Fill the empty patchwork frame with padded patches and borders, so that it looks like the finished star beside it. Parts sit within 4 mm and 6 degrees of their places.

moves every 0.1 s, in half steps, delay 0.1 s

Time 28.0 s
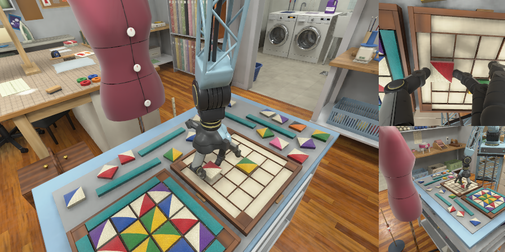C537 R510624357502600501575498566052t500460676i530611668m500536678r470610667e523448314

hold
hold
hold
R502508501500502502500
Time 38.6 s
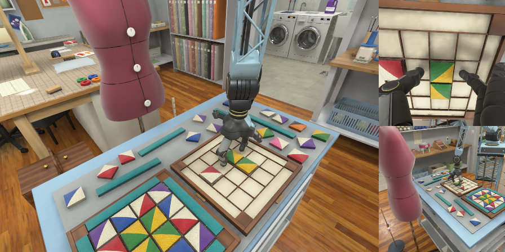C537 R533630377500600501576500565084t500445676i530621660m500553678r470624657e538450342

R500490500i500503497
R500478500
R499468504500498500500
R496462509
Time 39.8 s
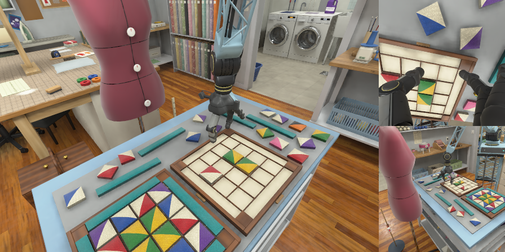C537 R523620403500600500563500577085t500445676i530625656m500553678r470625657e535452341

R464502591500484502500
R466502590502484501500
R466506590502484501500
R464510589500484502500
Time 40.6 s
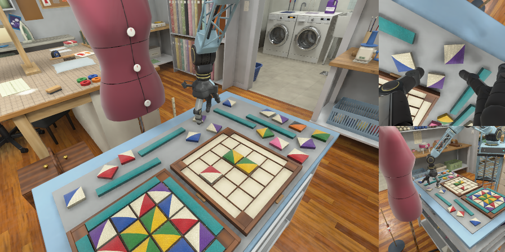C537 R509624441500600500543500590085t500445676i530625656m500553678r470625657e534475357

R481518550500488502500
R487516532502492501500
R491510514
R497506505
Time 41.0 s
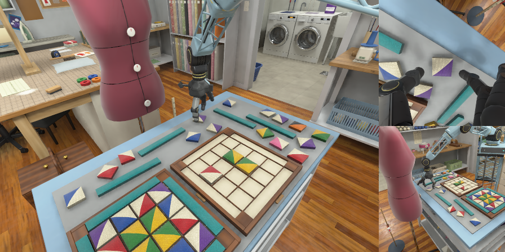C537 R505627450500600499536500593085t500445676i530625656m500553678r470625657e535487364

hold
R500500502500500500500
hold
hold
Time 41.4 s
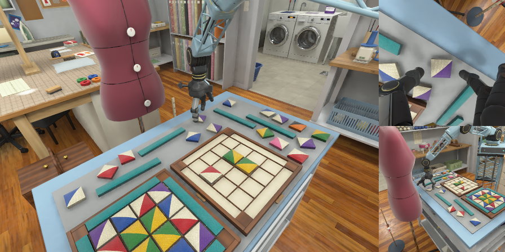C537 R505628451500600500536500593085t500445676i530625656m500553678r470625657e535488364

hold
hold
R500506498t500503500m500497500
R499514496t500506500m500493500
R500520498t500510500m500490500
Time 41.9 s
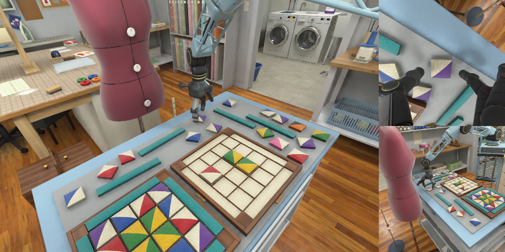C537 R505629451500600500536500593082t500446676i530625656m500552678r470625657e535488365

R500522500t500511500m500489500
R500520500t500512500m500488500
R500512500t500512500m500488500
Rt500512500m500488500
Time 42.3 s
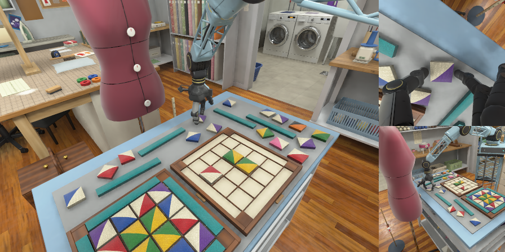C537 R505633451500600500536500593057t500458676i530625656m500538678r470625657e535491365

R500500500t500504500m500498500
Rt500502499i500497503m500495499r500497503
R500498500500498500500i500493506m500495498r500493506
R500488500i500493506r500493506
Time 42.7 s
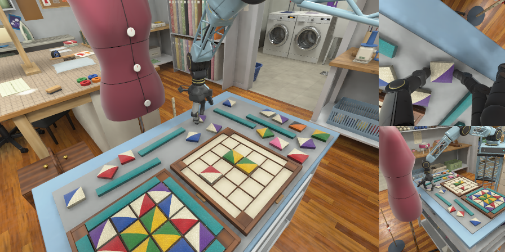C537 R505633451500600500536500593052t500461677i530624658m500536679r470624658e535492365

R500474498t500503499i500494505
R501464496500496500500i500494504r500495504
R500460492500492500500
R498462482500482500500i500496503r500496503
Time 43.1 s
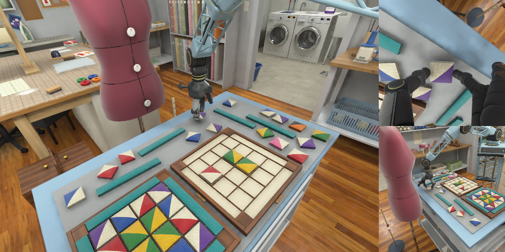C537 R505628450500600500534500594052t500460676i530615665m500536678r470616664e535488364

R497466472500472500500i500497502
R499474461500464500500e500458482
R498482457500462500500
R498488457500462500500
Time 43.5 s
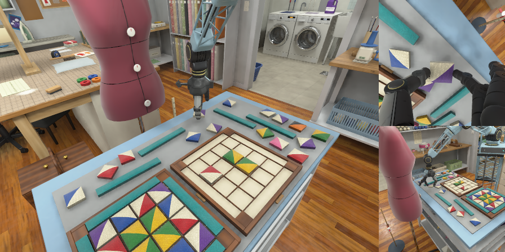C537 R504621444499600500513500599052t500460676i530611667m500536678r470614666e536479361

R498494457500462498500
R498498455500462498500
R498500455500462500500
R498498455500460500500
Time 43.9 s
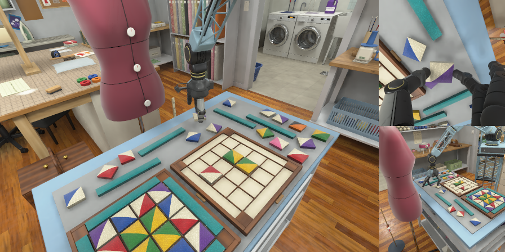C537 R504620434500600501484499599052t500460676i530611667m500536678r470614666e537471358

R500498457500460500500
R498500455500462500500
R498500455498462500500
R498498457498462499500
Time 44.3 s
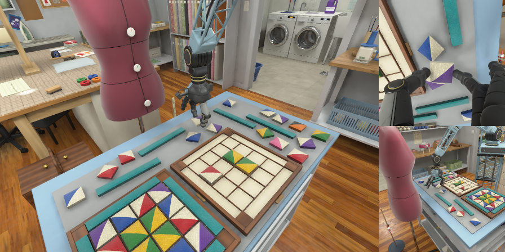C537 R503620425499600501456499590052t500460676i530611667m500536678r470614666e539465356

R498500455500462498500
R496500456500462500500
R498498455500462500500
R500500457500462500500
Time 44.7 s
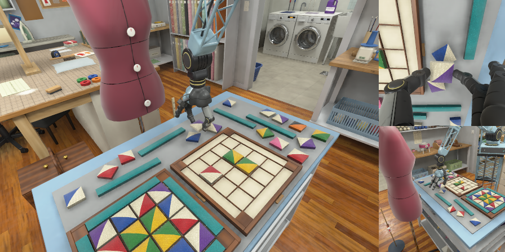C537 R502620416500600501433499574052t500460676i530611667m500536678r470614666e540461354

R498500455498462500500
R496500456498462500500
R498500455500460500500
R498500455500460500500
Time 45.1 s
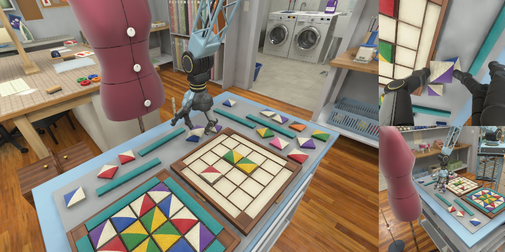C537 R502620406499600500414499552052t500460676i530611667m500536678r470614666e542457353

R498498457500462500500
R500498457498462500500
R498500457500462500500
R498500455500462500500
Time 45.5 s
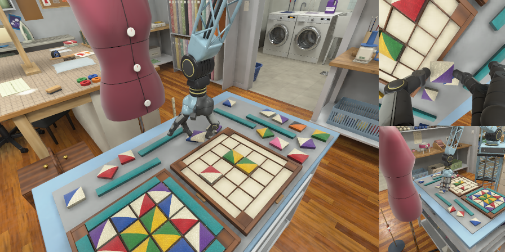C537 R501620397499600500403499524052t500460676i530611667m500536678r470614666e544453352

R498500455500462500500
R498500455498462500500
R500500455498462500500
R498500455500462500500
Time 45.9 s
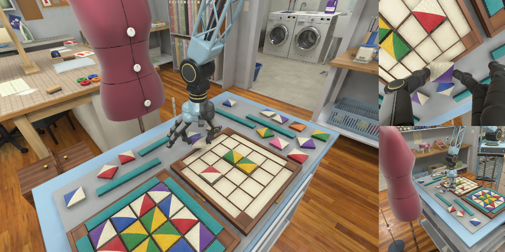C537 R501620388499600500400499496052t500460676i530611667m500536678r470614666e545451350

R498500455500462500500
R496500456500460500500
R498500457500460500500
R498500457500462500500
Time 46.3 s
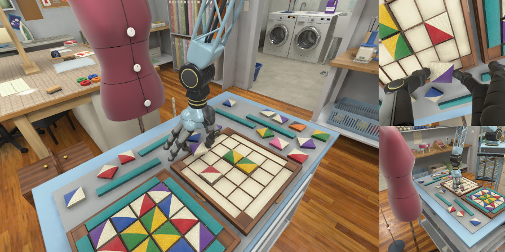C537 R500620378499600500406499467052t500460676i530611667m500536678r470614666e545449349

R498504457498462500500
R498512466498464500500
R500518473500470500500
R500518482500478500500
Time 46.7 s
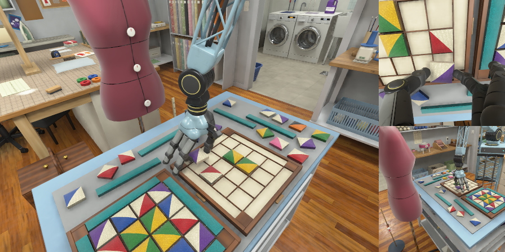C537 R500622370499600499418498443052t500460676i530611667m500536678r470614666e545448348

R499512488500484500500
R501508496
R500504498500496500500
hold
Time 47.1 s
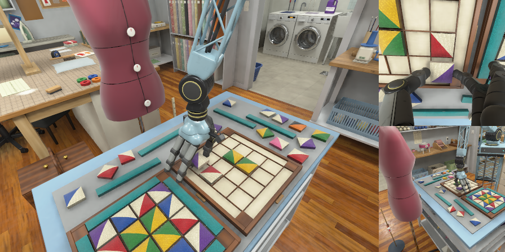C537 R500624368499600499424498435052t500460676i530611667m500536678r470614666e544450348

hold
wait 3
R502508500499502502500
R504516499
R504520499
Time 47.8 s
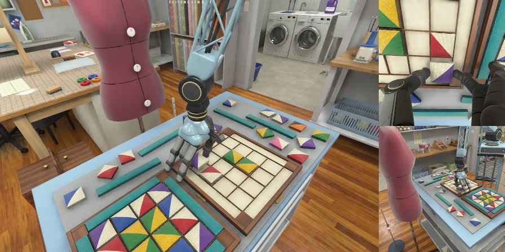C537 R499625368498600499424498435052t500460676i530611667m500536678r470614666e544450349

R500520500
R500516500
R500510500
hold
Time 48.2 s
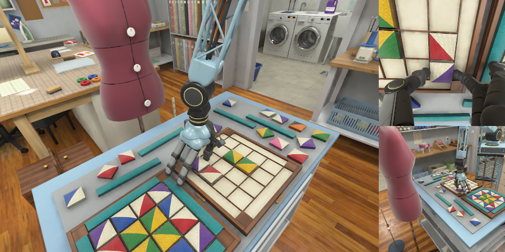C537 R500629368498600498424497435052t500460676i530611667m500536678r470614666e543454351

hold
hold
Rt500502499m500497499r500499501
R500502500t500501500m500499500r500499500
Rt500499500m500501500r500500499
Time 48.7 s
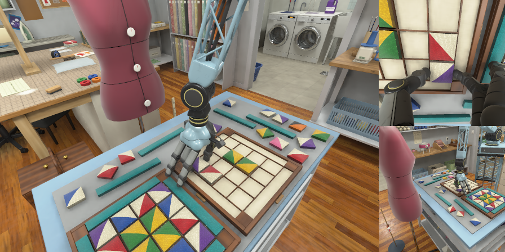C537 R500630368498600498424497435052t500460676i530611667m500536678r470613666e542454351

Rr500501499
Rt500499500m500501500
Rt500498500m500501500
Rt500496500m500503500
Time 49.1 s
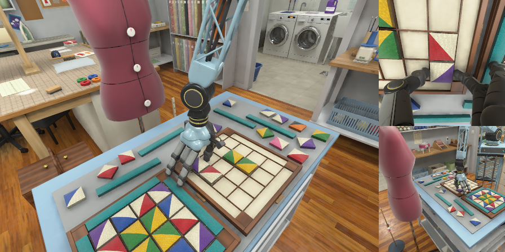C537 R500630368498600498424497435055t500459676i530611667m500538678r470614666e542454351

Rt500493500i500504497m500507500r500503498
Rt500491500i500509494m500510500r500507495
Rt500490500i500510492m500511500r500508494
Rt500491500i500508494m500510500r500506495
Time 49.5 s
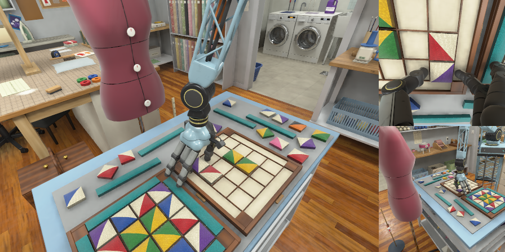C537 R500630368498600498424497435067t500454676i530615665m500544678r470617663e542454351

Ri500504496r500504497
hold
Ri500504496m500501500r500502498
Ri500503497
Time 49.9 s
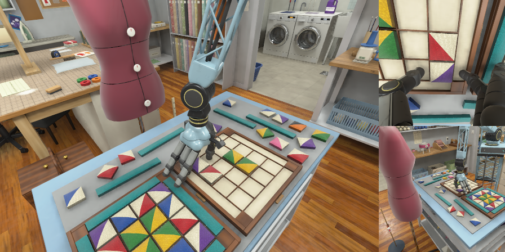C537 R500630368498600498424497435084t500445676i530621661m500553678r470623658e542454351

hold
Ri500503497
Ri500503497
R500496500
R500484500i500503497
R500474500i500506494
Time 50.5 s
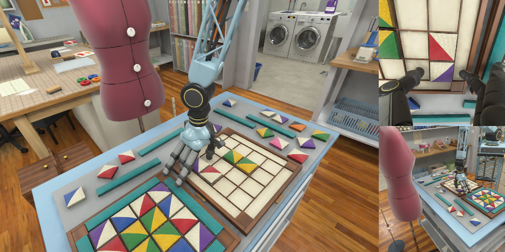C537 R500629368498600498424497435085t500445676i530618663m500553678r470624657e542454351

R494464499500502500500
R482460500500506500500
R456468498500514500500
R434480497500520500500
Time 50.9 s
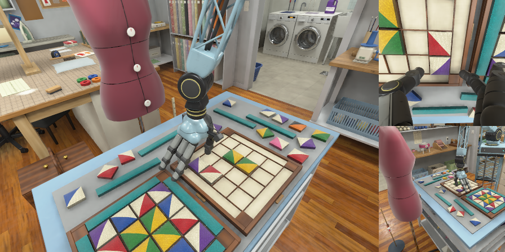C537 R497622368498600499422497438085t500445676i530619662m500553678r470624657e545449349

R413490498500526500500
R401496499500528498500
R395500498500528498500
R394502496502528500500
